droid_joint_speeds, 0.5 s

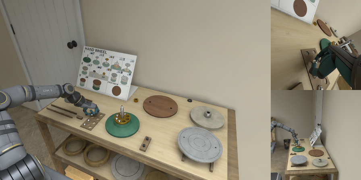R joints -73 55 -66 98 17 46 70, 515 97 31, 0 0 -100, 53 -85 0, 5, tips 15 26 90, 15 49 91, 6 37 58. Torso joints 450. Base. Camera -71 -422 701, 77 33 -55, 41 -91 2

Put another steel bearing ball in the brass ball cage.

[-0.22, -0.71, -0.44, 0.40, -0.32, -0.26, -0.57, 1.00, 0.000, 0.000, 0.000, 0.000, -0.002, 0.001, 0.000, 0.000, -0.006, 0.000, 0.000, 0.000, 0.000]
